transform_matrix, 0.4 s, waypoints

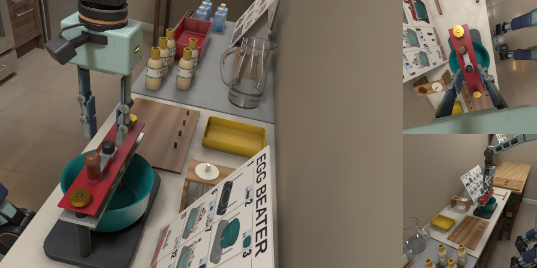R 498 -24 1037, 0 0 -100, -100 2 0, 41. Base. Camera 672 -449 1380, -3 81 -59, 98 15 15
matrix: -0.018 -1.000 -0.002 0.498 -1.000 0.018 -0.002 -0.024 0.002 0.002 -1.000 1.037; gripper: 0.041
base: 0.000 0.000 0.000

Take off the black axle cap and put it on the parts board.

matrix: -0.018 -1.000 0.003 0.501 -1.000 0.018 -0.001 -0.022 0.001 -0.003 -1.000 1.014
